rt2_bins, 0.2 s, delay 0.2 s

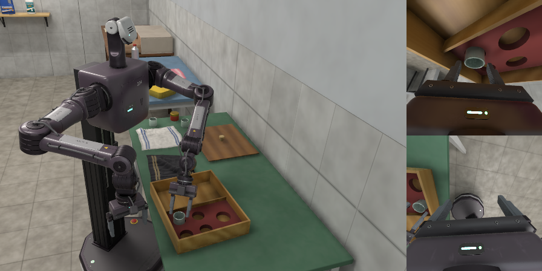R 416 -422 159, 0 0 -100, -50 -86 0, 110. L 482 -182 69, 13 -51 -85, 97 25 -1, 60. Base. Camera 1031 -1114 1027, -39 79 -48, 89 46 5

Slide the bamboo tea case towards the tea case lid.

0 128 128 128 128 128 128 0 128 128 142 128 128 128 116 128 128 128
